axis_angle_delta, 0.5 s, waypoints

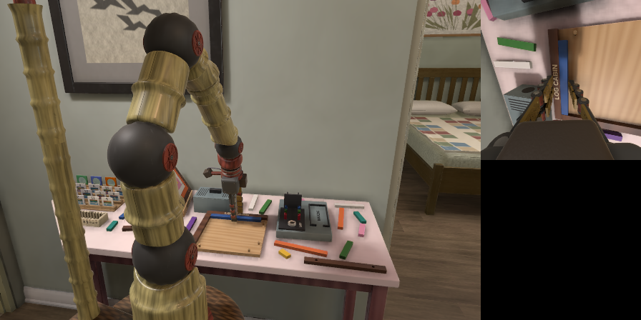R 502 77 40, 27 8 -96, -93 -25 -28, 33. Base. Camera -419 -391 596, 85 41 -33, 43 -90 -1

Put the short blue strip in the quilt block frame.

position: -0.7 0.7 18.1; rotation: -0.08 0.17 0.98 20.1; gripper: 3.0
base: 0.0 0.0 0.0
